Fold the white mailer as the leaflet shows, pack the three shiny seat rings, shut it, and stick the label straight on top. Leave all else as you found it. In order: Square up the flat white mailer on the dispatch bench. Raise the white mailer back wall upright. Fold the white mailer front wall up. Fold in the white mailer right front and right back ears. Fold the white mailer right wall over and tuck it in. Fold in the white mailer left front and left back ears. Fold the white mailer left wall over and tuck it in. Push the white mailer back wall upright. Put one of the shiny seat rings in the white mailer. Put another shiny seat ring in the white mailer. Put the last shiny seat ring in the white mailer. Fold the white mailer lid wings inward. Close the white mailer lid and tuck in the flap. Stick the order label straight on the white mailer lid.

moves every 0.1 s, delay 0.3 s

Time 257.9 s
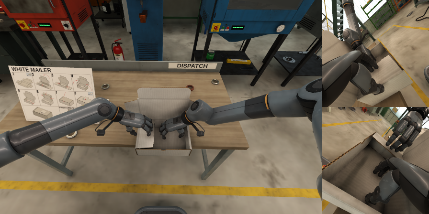C550 R516661335500600500400500501065t518506624i527586625m506588624r484588621e594556300 L479643329520598500402520500048t516487624i526423625m506422625r485422621e387580268 E500550

R501511500 L502513501500500506500i500501500r500501500
R502512500 L505513503500500509500t500496500i500503500m500502500
L505513503500500511500t500490499i500506499m500503499r500503500
L502512502500500512500t501482497i499510499m500505499r500505500
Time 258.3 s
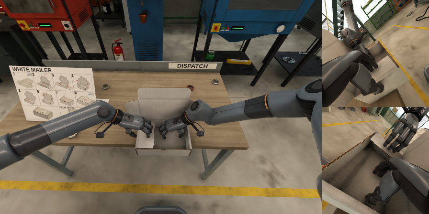C550 R516661336500600500400500502065t517505624i527585625m506588624r484588621e594556301 L478646328520598501402520500048t517485623i526421625m506420625r485421621e387581268 E500550

Rt499502500 L501512502499500511500t502477496i499511498m500506499
L501509502499500506500t502482497i499509499
Li499508499m500504500r500504500
Lt501491499i500503500m500501500
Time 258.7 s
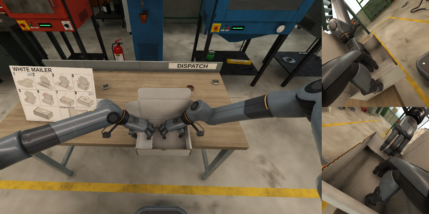C550 R516661336500600500400500502066t517504623i527585625m506588624r484588621e594556301 L479651329504600501400504500040t517481623i526425624m506423624r485424621e390582272 E500550

Lt501495499i500501500m500499500
Lt500498500i500498500m500498500
L502504501500500501500t500496500i500499500
L500508500500500505500t501492499i500501500m500500501
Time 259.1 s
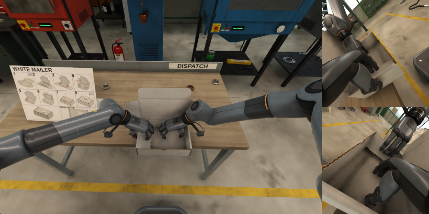C550 R516661336499600500400499502066t517504623i527584625m506588624r484588621e594556301 L478652329500600501400500500034t517478623i526429624m506427624r485429621e391582273 E500550

L498512500499500508500t501485497i500506499m500503500
L497513500499500509500t502477494i499511498m500506499
L497511501499500508500t502477493i499511497
L497509501t503477493i499512497m500507498r500502500
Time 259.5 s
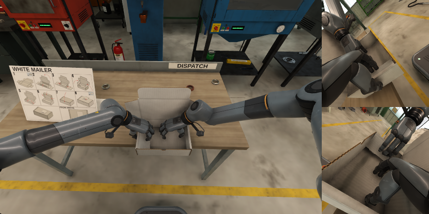C550 R516661336499600500400499502066t517504623i527585625m506588624r484588621e594556301 L478653328495600501400495500035t517478623i526428624m506425624r485429621e391582274 E500550

L497509501t503480494i499511498m500506499r500505500
L496509501
L495510501t503480494i499513497m500505499r500504500
L495511501m500506499r500504499
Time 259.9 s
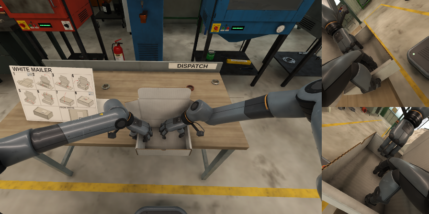C550 R516661336499600500400499502066t517504623i527585625m506588624r484588621e594557301 L476656328487599501401487500020t517469621i525434623m506432623r485431621e393582276 E500550

L495510501499500500500t503479493i499512497m500505499r500505499
L494509501499500495500
L493509501499500489500
L493507501499500487500
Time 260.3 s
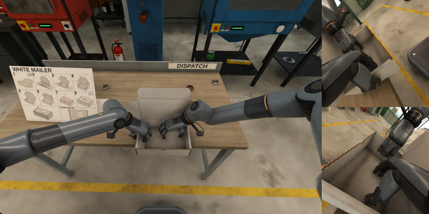C550 R516661336499600501400499502065t517505623i527585625m506588624r484588621e593556301 L475656329488599501401488500019t517469621i525434623m506432623r486433621e392582276 E500550

L494505501499500487500
L495504501499500486500t503481494i499516496m500508498r500506498
L495502501500500486500
L496500501500500488500e496501491
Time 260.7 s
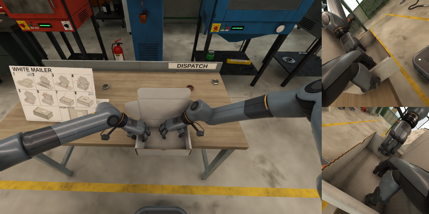C550 R516661336499600500400499502065t517505623i527585625m506588624r484588621e594556301 L474656328506600501400506500017t517466621i525433624m506432624r486433622e389582270 E500550

L497499501499500490500
L498498501499500492500
L498498502500500494500t503481493i499518494m500510497
L498498502
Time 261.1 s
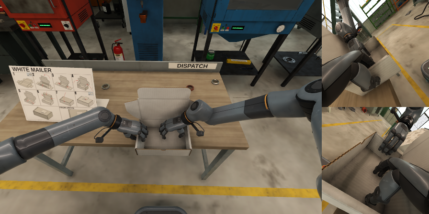C550 R516661335499600500400499502065t517505623i527585625m506588624r484588621e594556301 L474655328522598501402522501015t516465621i525434625m506433624r486433621e388583267 E500550

L499499502500499500500
L500502502500499509500
L501506502500500516500t504479492
L502510501499500519500
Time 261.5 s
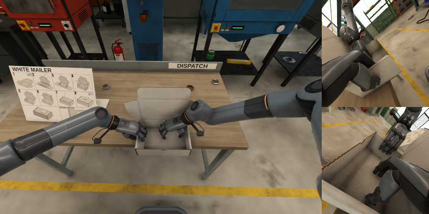C550 R516661335499600500400499501065t517505623i527585625m506588624r484588621e594556301 L474655328528596500404528501014t516465621i525435625m506434625r486434621e388584265 E500550

L501512501499499517500
L499513501499499510500
L497513502499500504500t504476491i499514496m500506499r500502500
hold
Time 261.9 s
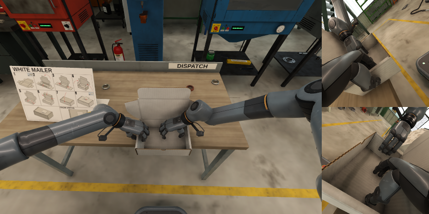C550 R516661336499600501400499502065t517505623i527585625m506588624r484588621e594557301 L475655328507600501400507501014t516467622i525436624m506436623r486436620e389581271 E500550

hold
L496509501498499500500
L497505500498500497500
L497503500499500493500
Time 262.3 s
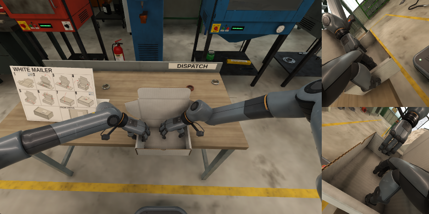C550 R516661336499600501400499502065t517505623i527585625m506588624r484588621e594557302 L475655329502600502400502501015t516468623i525437624m506436623r486437620e390581273 E500550

L496500500499500489500
L496498500499500487500
L497497501499500486500i499515495m500507497r500504499
L497496501500500488500t504476490i499518494m500510496
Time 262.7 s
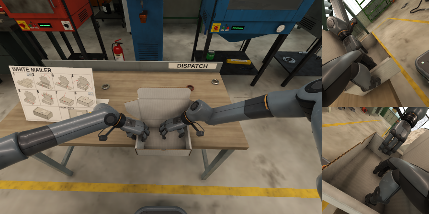C550 R516661335499600500400499502065t517505623i527585625m506588624r484588621e594556301 L475655328510600501400510500015t516467623i525437624m506436624r486436621e389581270 E500550

L498496501500500490500
L498496502500500494500
L499496502500500497500
hold
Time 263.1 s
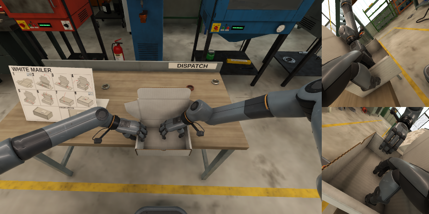C550 R516661335499600500400499501065t517505623i527585625m506588624r484588621e594556301 L474654327527596500404527500012t516466622i525437624m506437624r486436621e388583265 E500550

Lt504476490r500504499
hold
hold
hold
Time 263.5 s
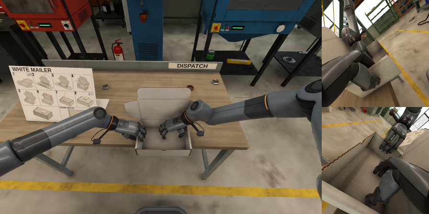C550 R516661335499600500400499501065t517505623i527585625m506588624r484588621e594556300 L474654327531595500405531500010t516465622i525439624m506438624r486438621e388585264 E500550

hold
hold
hold
hold
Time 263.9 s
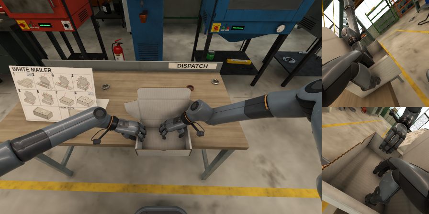C550 R516661335499600500400499501065t517505623i527585625m506588624r484588621e594556301 L474654327530595500405530500009t516465622i525440624m506439624r486438621e388585264 E500550

Lt505476490i499515494m500507497
hold
hold
hold
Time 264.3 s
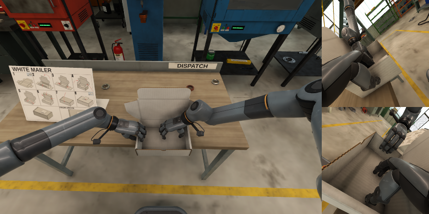C550 R516661335499600500400499501065t517505623i527585625m506588624r484588621e594556301 L474654327530595500405530500009t516465622i525440624m506439624r486438621e388585264 E500550

hold
hold
hold
hold
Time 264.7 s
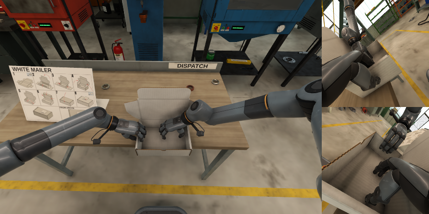C550 R516661335499600500400499501065t517505623i527585625m506588624r484588621e594556301 L474654327530595500405530500008t516465622i525440624m506440623r486439620e388585264 E500550

hold
L501498503500500504500t504482494i499511496m500505498
L502500503500500509500t504486496i499508497m500504499r500502500e499489510
L503501502500500512500t503490497i500506498m500503499r500501500
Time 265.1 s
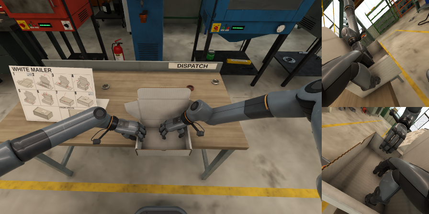C550 R516661335499600500400499501065t517505623i527585625m506588624r484588621e594556301 L474654327530595500405530500008t516465622i525441624m506440623r486439620e388585264 E500550

L503503502500500513500t503492498i500505499m500501500
L503506502500499515500t502493498i500504499
L503509502500499516500t502494499i500503499
L503512501499500515500t501495499i500503499m500501500
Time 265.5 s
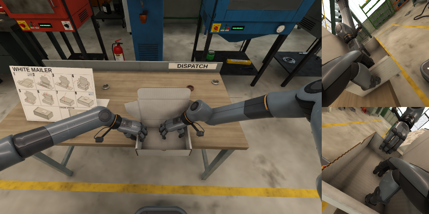C550 R516661335499600500400499501065t517505623i527585625m506588624r484588621e594557301 L474655328517599500401517501008t517466623i525441624m506440623r486439621e388581268 E500550

L502513501499500514500t501496499
L501511501500500511500i500502500
L500508501500500508500m500501500
L500506502499500505500t500495499m500501500
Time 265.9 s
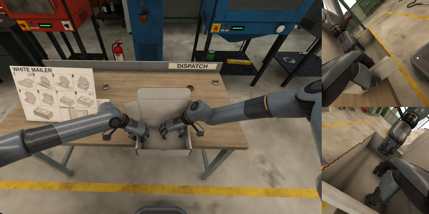C550 R516661336499600500400499501065t517505623i527585625m506588624r484588621e594557301 L475657328495600500400495500010t517467623i525440624m506439624r486439620e390580274 E500550

Lm500501500
Lt500496499r500499500
hold
Lt500492498i500504499
